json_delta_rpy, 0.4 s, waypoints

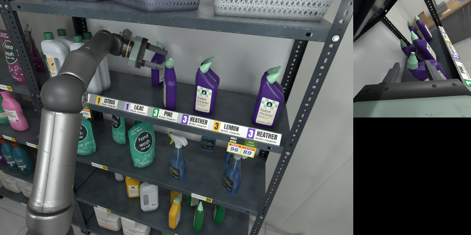R 624 -81 969, 33 -90 -29, -83 -13 -55, 63. Base. Camera -143 -398 1240, 80 26 -54, 33 -94 3

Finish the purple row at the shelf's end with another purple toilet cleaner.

{"arm": {"position": {"x": 14.3, "y": -32.8, "z": -13.0}, "rotation": {"roll": 0.0, "pitch": 0.0, "yaw": 0.3}}, "base": {"forward": 0.0, "left": 0.1, "turn_left": 0.0}}
